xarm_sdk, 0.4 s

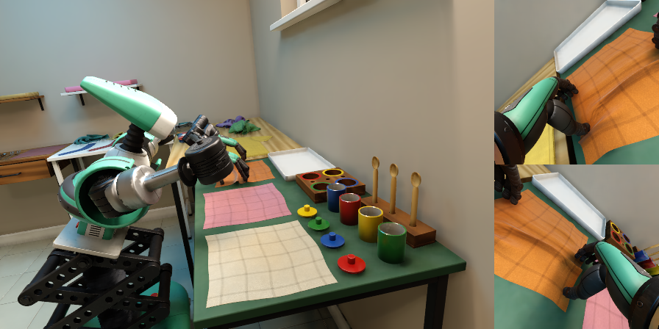R 491 18 797, 6 1 -100, 100 -4 6, 70, tips 16 5 125, 21 90 125, 4 90 125, -13 91 122, -27 89 109. L 525 218 798, 7 0 -100, -100 5 -7, 71, tips 16 -5 124, 21 -90 125, 4 -91 125, -13 -91 121, -28 -92 108. Base. Camera 376 -1005 1189, 16 94 -31, 97 -20 -11
right.set_servo_cartesian([490.6, 17.8, 797.4, 176.4, -0.5, 87.6])
right.set_gripper_position(621)
right.move_thumb(16.4, 5.2, 124.7)
right.move_index(21.4, 90.4, 125.5)
right.move_middle(4.1, 90.3, 125.1)
right.move_ring(-12.7, 90.8, 121.9)
right.move_little(-26.6, 89.2, 109.1)
left.set_servo_cartesian([524.7, 217.7, 797.6, -175.7, 0.1, -92.9])
left.set_gripper_position(628)
left.move_thumb(15.7, -4.6, 124.4)
left.move_index(21.1, -90.5, 125.3)
left.move_middle(3.8, -90.6, 125.3)
left.move_ring(-12.8, -90.7, 121.4)
left.move_little(-27.5, -92.3, 108.1)
base.move(0.0, 0.0, 0.0)

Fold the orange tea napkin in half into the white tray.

right.set_servo_cartesian([473.7, 18.6, 794.0, 176.4, -0.2, 87.8])
right.set_gripper_position(718)
right.move_thumb(15.3, -6.0, 122.8)
right.move_index(21.3, 90.3, 125.5)
right.move_middle(4.2, 90.5, 125.1)
right.move_ring(-12.6, 91.0, 121.9)
right.move_little(-27.6, 91.9, 107.8)
left.set_servo_cartesian([517.3, 217.9, 794.2, -175.6, 0.0, -92.9])
left.set_gripper_position(715)
left.move_thumb(16.5, 5.5, 123.5)
left.move_index(21.1, -90.7, 125.2)
left.move_middle(3.8, -90.9, 125.3)
left.move_ring(-12.7, -90.9, 121.4)
left.move_little(-27.5, -92.5, 108.1)
base.move(-0.1, 0.0, 0.0)
